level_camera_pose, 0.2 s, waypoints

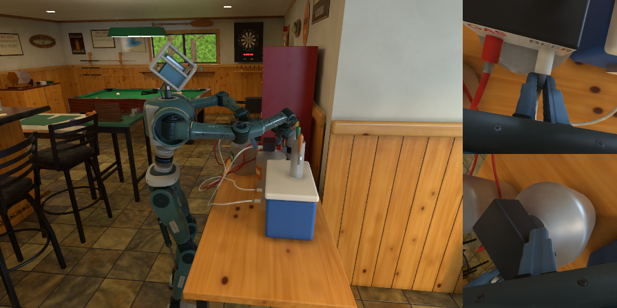R 262 513 1522, -10 86 50, 76 39 -52, 0. L 133 540 1534, 41 91 -5, -14 0 -99, 10. Base. Camera 1605, 0 36 93, 100 1 0
R565628631490586550576539448000 L533635633541591495486500401010 B500500500

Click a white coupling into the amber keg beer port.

L533635633540591495486500401000
